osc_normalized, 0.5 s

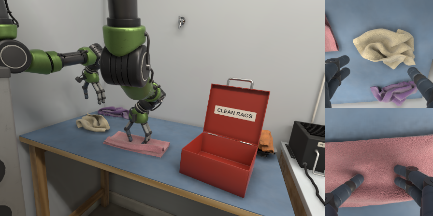R 463 -64 22, 0 -1 -100, 5 -100 1, 51, tips 0 -35 145, 12 34 146, -12 34 146. L 505 226 166, 14 -1 -99, 17 98 2, 100, tips 0 59 145, 12 -58 147, -12 -58 147. Base. Camera -257 -481 397, 89 38 -25, 41 -91 7

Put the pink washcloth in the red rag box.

[0.000, 0.000, 0.000, 0.000, 0.000, 0.000, 0.41, 0.000, 0.052, 0.003, 0.000, -0.047, 0.002, 0.000, -0.046, -0.002, 0.000, 0.000, 0.000, 0.000, 0.000, 0.000, -0.59, 0.000, 0.000, 0.000, 0.000, 0.000, 0.000, 0.000, 0.000, 0.000, 0.000, 0.000, 0.000]
